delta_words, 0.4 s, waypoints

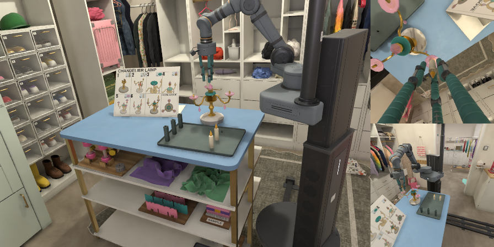R 93 394 1436, -1 100 1, -94 -1 33, 33. Base. Camera 599, -4 41 91, 100 9 0

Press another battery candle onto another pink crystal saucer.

R up 74 near 9 tipaway 0 B500500500
